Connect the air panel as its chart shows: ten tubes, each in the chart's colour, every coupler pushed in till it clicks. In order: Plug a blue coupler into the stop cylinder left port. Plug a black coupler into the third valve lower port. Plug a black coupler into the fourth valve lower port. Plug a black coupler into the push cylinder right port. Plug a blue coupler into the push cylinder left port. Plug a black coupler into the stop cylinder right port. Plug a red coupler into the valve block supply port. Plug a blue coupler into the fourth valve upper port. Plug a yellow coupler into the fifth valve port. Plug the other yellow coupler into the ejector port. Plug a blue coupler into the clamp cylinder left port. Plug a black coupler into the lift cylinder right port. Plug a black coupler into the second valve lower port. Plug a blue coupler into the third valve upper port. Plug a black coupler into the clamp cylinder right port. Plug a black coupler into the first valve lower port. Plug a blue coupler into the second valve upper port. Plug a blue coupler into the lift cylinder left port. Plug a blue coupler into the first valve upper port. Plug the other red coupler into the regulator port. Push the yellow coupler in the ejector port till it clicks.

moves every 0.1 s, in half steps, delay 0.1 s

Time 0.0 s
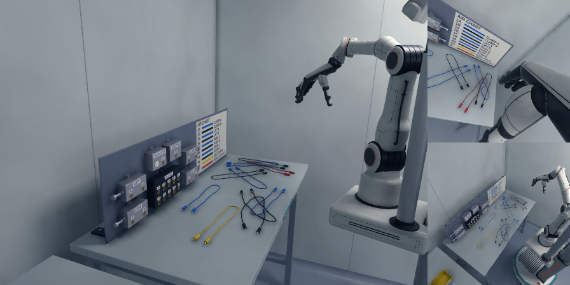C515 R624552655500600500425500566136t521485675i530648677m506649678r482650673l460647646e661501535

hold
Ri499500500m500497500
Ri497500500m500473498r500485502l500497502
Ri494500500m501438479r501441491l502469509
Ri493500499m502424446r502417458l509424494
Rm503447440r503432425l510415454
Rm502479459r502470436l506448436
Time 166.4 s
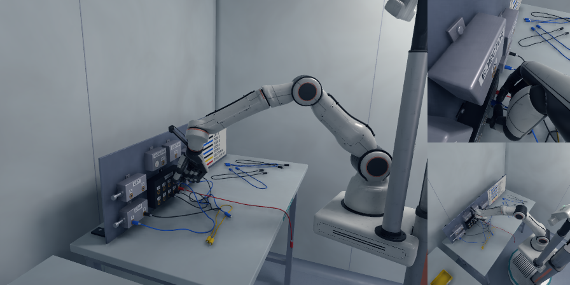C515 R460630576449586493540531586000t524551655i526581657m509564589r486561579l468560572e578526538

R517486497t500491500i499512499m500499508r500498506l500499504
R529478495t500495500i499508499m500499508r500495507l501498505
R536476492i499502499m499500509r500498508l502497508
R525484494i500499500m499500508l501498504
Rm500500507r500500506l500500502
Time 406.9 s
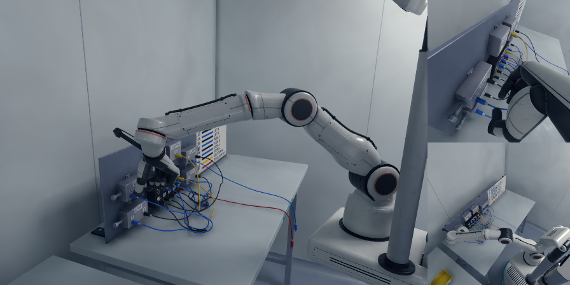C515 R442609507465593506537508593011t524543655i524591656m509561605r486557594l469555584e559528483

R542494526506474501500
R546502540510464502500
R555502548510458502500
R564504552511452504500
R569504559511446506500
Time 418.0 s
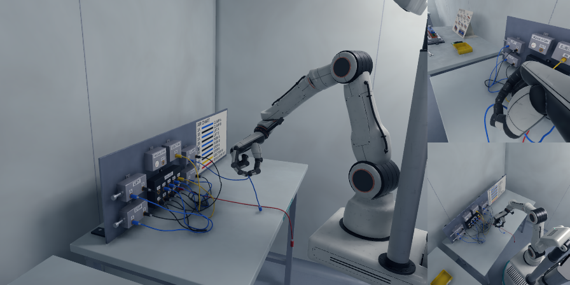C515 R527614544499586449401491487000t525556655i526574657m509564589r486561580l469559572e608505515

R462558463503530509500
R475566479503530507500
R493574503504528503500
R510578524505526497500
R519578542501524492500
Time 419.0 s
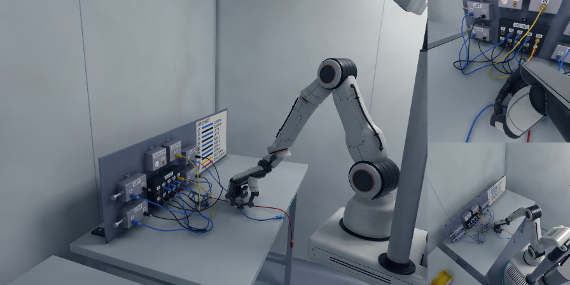C515 R525649552487586451403500525000t525556655i526574657m509564589r486561580l469559572e599513529

R505516507
R504504501502502498500
hold
hold
hold
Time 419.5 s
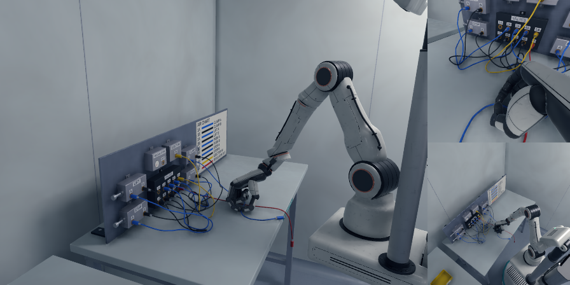C515 R526652553488587452403500525000t525556655i526574657m509564589r486561580l469559572e599514531

R492494490500504500500
R481488482500510500500
R470482473502516500500
R465478468502520500500
R459480465502524500500
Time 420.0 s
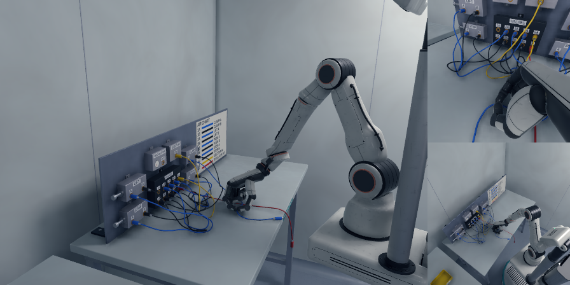C515 R519649548483587454407500536000t525556655i526574657m509564589r486561580l469559572e599510523

R455486466502526502500
R453494466500526502500
R455500468500526500500
R466502474500522500500
R477500482500516502500
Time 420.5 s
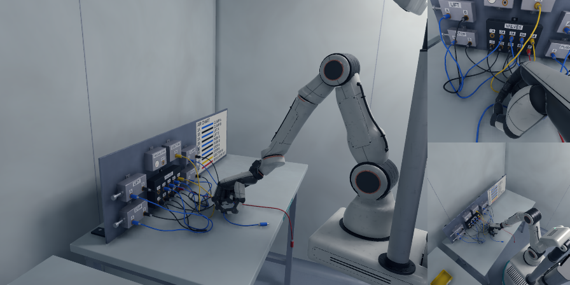C515 R507647540473587459417501556000t525556655i526574657m509564589r486561580l469559572e597508514

R489500492
hold
hold
hold
hold
hold
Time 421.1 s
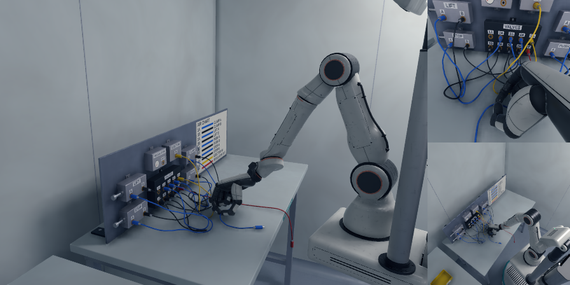C515 R505648539470587460419500559000t525556655i526574657m509564589r486561580l469559572e597508513

R500498500
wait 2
R502498500
hold
R502500500t501509495i502492495m500500501
R500506500t502514492i503487491m500499502r500500501l500500501
R496514497t503519490i504483489
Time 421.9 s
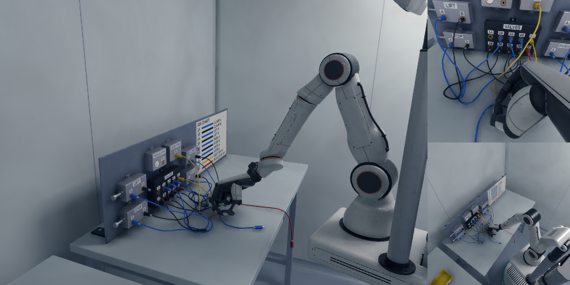C515 R505648539470587460419500559000t525556655i527573657m509564590r486561580l469559573e596508514

R494516497m499500500r500501500
R496516497m500501499
R498510498t501511493i502491493m500500503r500499502l501499502
Rt501498497i500505497m500497506r500496505l501499504
Rt500488500i498515500m500500510r500498507l502495507
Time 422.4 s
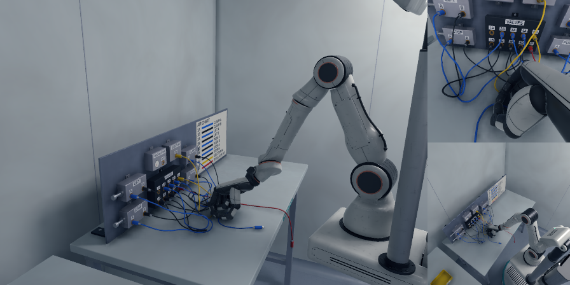C515 R503652538471587460419500559000t525556654i527575656m509562593r486559583l469558575e593510516

Rt500486501i498516501m500499507r500499505l501497508
Rt499488502i498512502r500499503
Rt500496500i500504500m500500503r500500503l500501504
Rm500500503r500500503
R502498500t500501500i500499500m500500503r500500503
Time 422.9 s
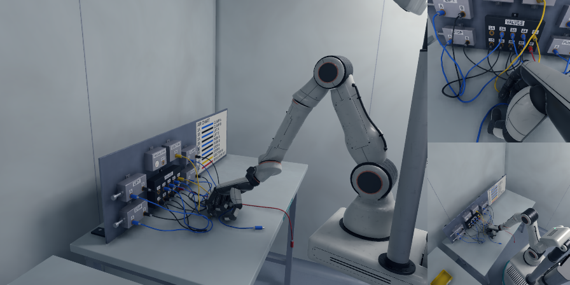C515 R503652538470587460419500559013t525542654i525591657m509562602r486558590l470556584e593510516

Rm500500504r500500503
hold
Rr500500502
R502494500
R502478500
R502460500
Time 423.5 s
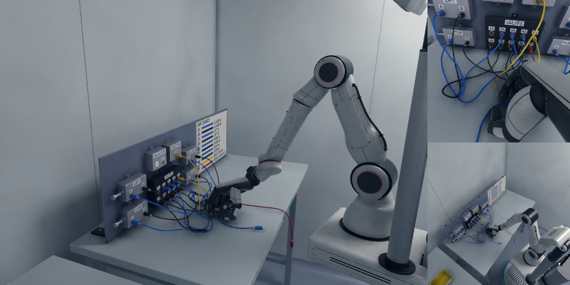C515 R503650538470587460419500559012t524543655i525590657m509562605r486557594l470556584e594509514

R502452498
R502454498
R502472500
R502490500
hold
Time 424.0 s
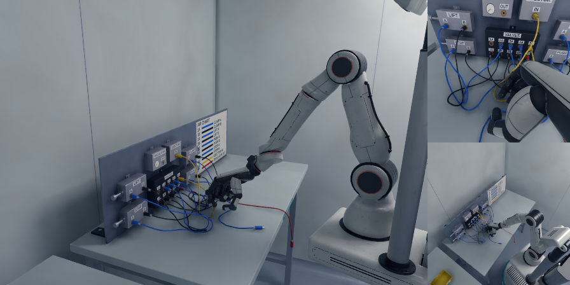C515 R503641538470587460419500559012t524543655i525590657m509562605r486557594l470556584e601505509

R502500500500500500500
hold
hold
hold
hold
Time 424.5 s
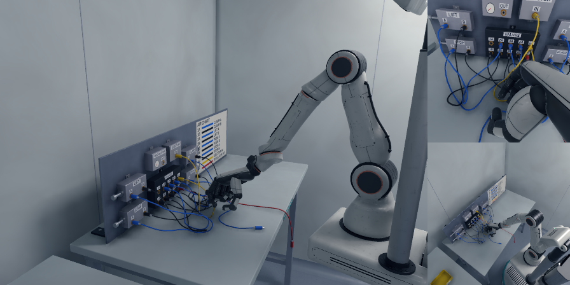C515 R503641539470587460419500559012t524543655i525590657m509562605r486557594l470556584e600506509

hold
hold
R505490493502494502500
R512482488506486503500
R521474483507476505500
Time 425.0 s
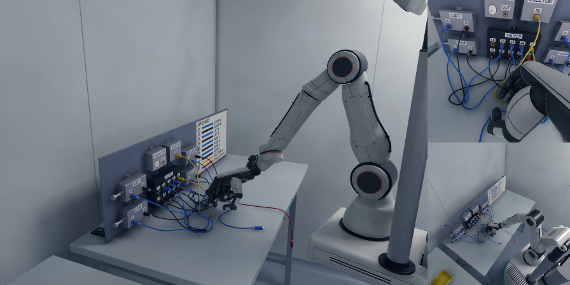C515 R505640537471587460417498555012t524543655i525590657m509562605r486557594l470556584e602505508

R526468478509468506500
R531466473509460506500
R536464470509454506500
R537468472510448504500
R535474472508444501500
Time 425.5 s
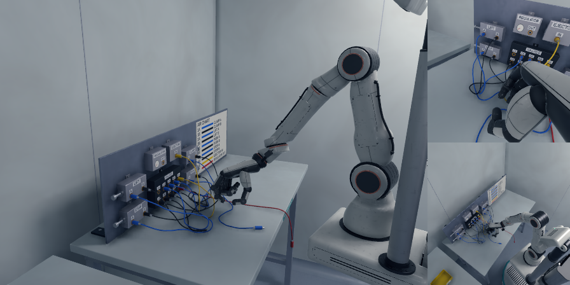C515 R514631530482590461402489519012t524543655i525590657m509562606r486557594l470556584e609503505

R531482475505442497500
R528490480503442494500
R523498484503442494500
R519502485501442492500
R515508486500442490500
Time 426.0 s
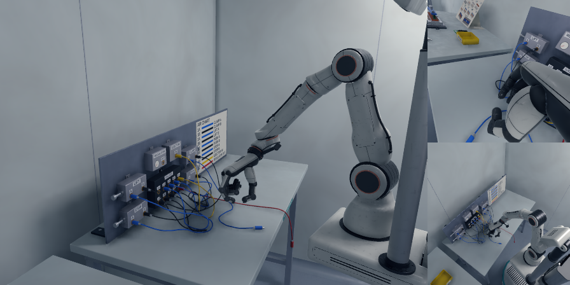C515 R522629525507592463406493465012t524543655i525590657m509562606r486557594l470556584e602505511

R512512490498444489500
R512516492498444489500
R509520493497444491500
R507522495495444491500
R507522495496446489500
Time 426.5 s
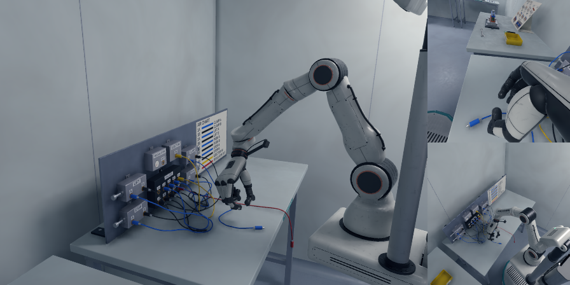C515 R526634523533590473437499423012t524543655i525590657m509562606r486557594l470556584e586514520

R507522497497452491500
R507520497497460493500
R507518497497468493500
R504518499497476495500
R502524500499484496500
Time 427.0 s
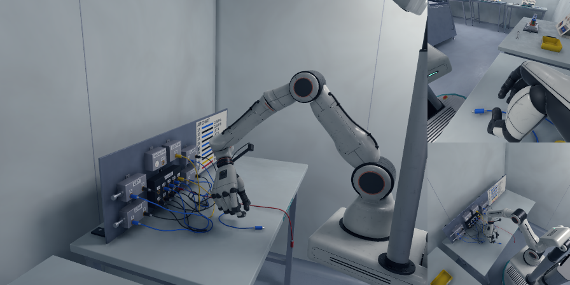C515 R528639523546587485468500405012t524543655i525590657m509562606r486557594l470556584e574523523

R502526498500492498500
R502518498500496500500
hold
hold
hold
R521500496
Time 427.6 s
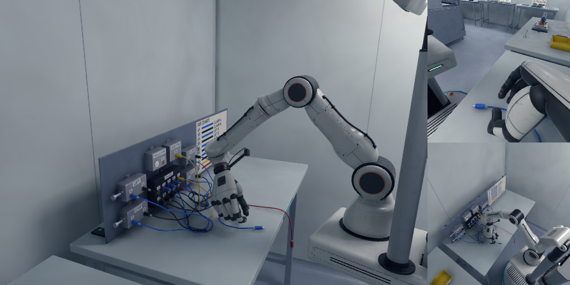C515 R528643523548587487473500404012t524543655i525590657m509562606r486557594l470556584e571526523

R540504491
R545510487
R539518488
R530522493
R519522495
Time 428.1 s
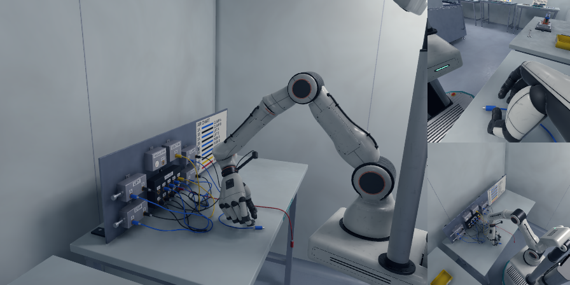C515 R537647521548587487473500404012t524543655i525590657m509562606r486557594l470556584e574523523

R509522497500498500500
R504522499
R502518500
R502512498t500502500i500497500
R502506498t500505500i501495500
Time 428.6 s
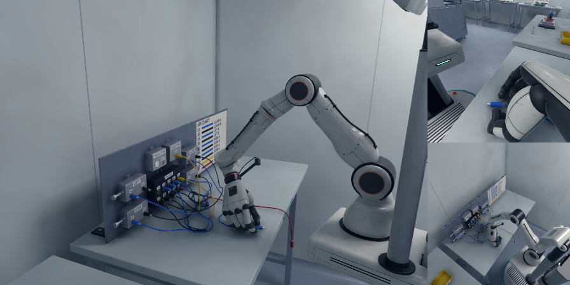C515 R538653521549586487473500404011t524543655i525590657m509562606r486557594l470556584e572525524

R502502500
Ri500495500
Rt499502500i500495500
Rt499502500i500495500
Rt499503500i501495500
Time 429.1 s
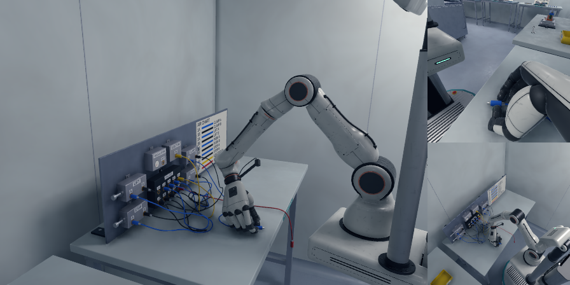C515 R538653521548587487473501404002t525548654i526582656m509562606r486557594l470556584e572525524

Rt499503500i501495500
Rt499500500i500501500
Rt499502499i500498499m500500499r500500499l500500499
Rt500505498i501495497m500500495r500500496l501500496
Rt500508497i501492496
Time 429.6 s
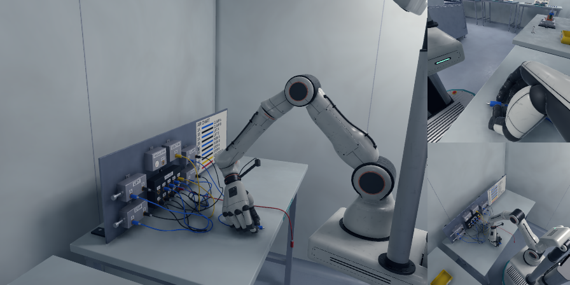C515 R538653521548587487473501404000t525550654i526580656m509562605r486557593l470556584e572525524

Rm500500495r499500496l501501496
Rt500509497i501493497m500500495r499500496l501501496
Rr500500496
Rm500500496r500501496l500501497
Ri501493497m500500496r500501496l500501497
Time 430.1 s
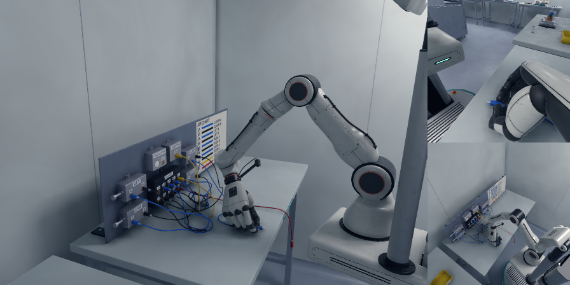C515 R538653521548587487473501404000t526551654i526578656m509562597r486557586l470557577e572525524

hold
Rm500500496r500501496l500501497
hold
Rm500501497r499502498l500501498
R502498498t500510496i502491496m500502498r499502499
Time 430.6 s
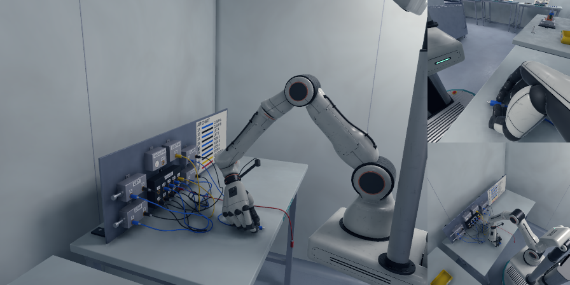C515 R538653521548587487473501404000t526551654i526578656m510562591r486559581l469559573e572525524

R500488498500502500500t501516492i503486492
R498472498500504500500t501515493i503487493r500502499
R492456501500512502500t500511495i501490495m500500499
R483448503502524502500t500508496i500492497r500501499l500501499
R470440507502536502500t500509496
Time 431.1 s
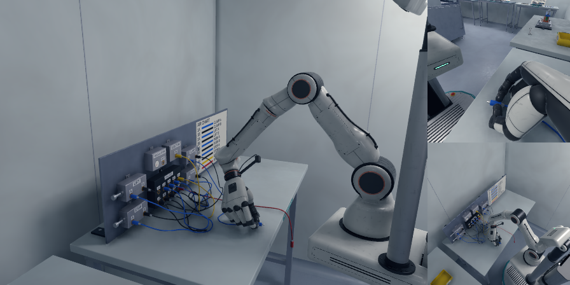C515 R536646520546587484467501406000t525551655i527578656m510564589r486561580l469559572e577520522

R462438508502544502500
R458436507502550502500i502492496
R454434508501556504500t501511495i502490495
R452436510499556504500t501513494i502488494
R452440510499558504500t502515493i502487493m500500501l501499501
